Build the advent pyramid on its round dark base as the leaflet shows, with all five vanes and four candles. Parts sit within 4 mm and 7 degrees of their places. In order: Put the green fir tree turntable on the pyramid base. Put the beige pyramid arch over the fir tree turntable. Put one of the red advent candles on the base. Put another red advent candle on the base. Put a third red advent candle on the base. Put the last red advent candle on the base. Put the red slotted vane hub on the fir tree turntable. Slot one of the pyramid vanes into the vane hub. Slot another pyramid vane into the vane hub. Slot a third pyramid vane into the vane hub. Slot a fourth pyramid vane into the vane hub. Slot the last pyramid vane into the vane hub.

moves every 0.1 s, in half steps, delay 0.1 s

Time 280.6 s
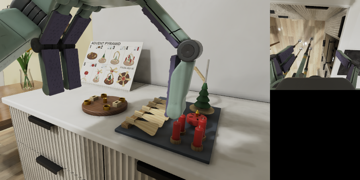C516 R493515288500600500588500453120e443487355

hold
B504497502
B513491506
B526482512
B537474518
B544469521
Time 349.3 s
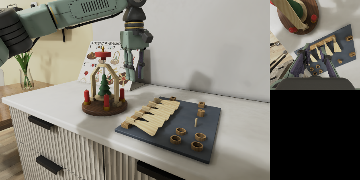C516 R505532396507600501578494562030e426499352

R578560556482458488500
R574556551483460490500
R566552546484464491500
R546536534490476492500
R529524521494484495500
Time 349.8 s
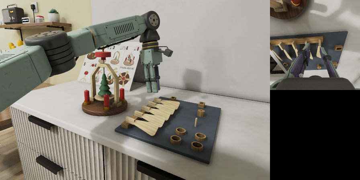C516 R522546408516598488554501584030e451509353

R512510511
hold
R501500502
hold
R501504502500498500491
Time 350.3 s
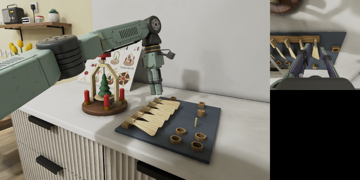C516 R524547410518598488552501586030e454510352

R501518502
R501536502502500499500
R501542502502500499500
R500534500
R500520500
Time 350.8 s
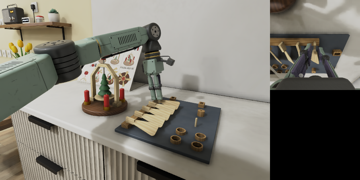C516 R524555410518598489551501586021e450514354

hold
hold
hold
R500498500500500500479
hold
hold
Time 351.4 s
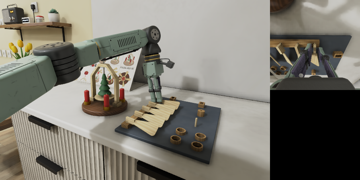C516 R524556410518598489551500586015e450514354

hold
hold
hold
hold
hold
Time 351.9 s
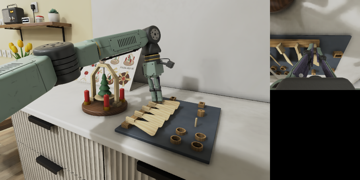C516 R524556410518598489551500586007e450514354

R500496500
R500488500
R502470499
R502452499500498500500
R494438499500490500500
R480430507499476498500
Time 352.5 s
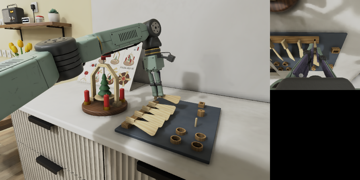C516 R524546410519598489548500588007e453510353

R462426512500460497500
R445420519500444497500
R434418521501432494500
R431420524501428494500
R431420524499428496500
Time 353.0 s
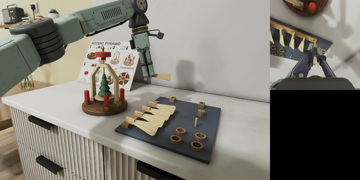C516 R510525415525597502498498600007e437499352

R433420522499430496500
R433422522499432496500
R428424523499434496500
R429434520500444497500
R434450517502460499500
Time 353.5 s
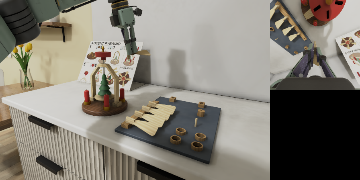C516 R491505421524596517441500581007e428488347

R445466512502478499500
R460480506
R478492503
hold
hold
